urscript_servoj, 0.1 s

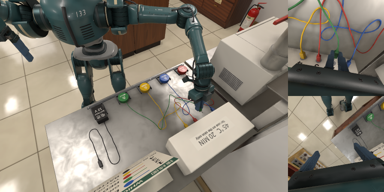R joints 140 27 -108 91 -47 97 -121, 402 -109 367, 0 0 -100, 0 100 0, 110. L joints 105 84 -117 84 -95 63 -151, 449 584 54, 25 13 -96, -45 89 0, 13. Torso joints 386. Base. Camera 785 301 680, -56 2 -83, 6 100 -1
servoj([2.4387, 0.4799, -1.8814, 1.5859, -0.8173, 1.6978, -2.1079]) # right
rq_move(0) # right
servoj([1.8345, 1.4586, -2.0484, 1.4654, -1.6639, 1.1054, -2.6290]) # left
rq_move(225) # left
set_torso([0.386])
set_base([0.000, 0.000, 0.0000])

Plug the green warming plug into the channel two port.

servoj([2.4389, 0.4808, -1.8816, 1.5882, -0.8175, 1.6969, -2.1070]) # right
servoj([1.8731, 1.4058, -2.1329, 1.3924, -1.6167, 1.0559, -2.6620]) # left
rq_move(255) # left
set_base([0.000, 0.000, 0.0003])
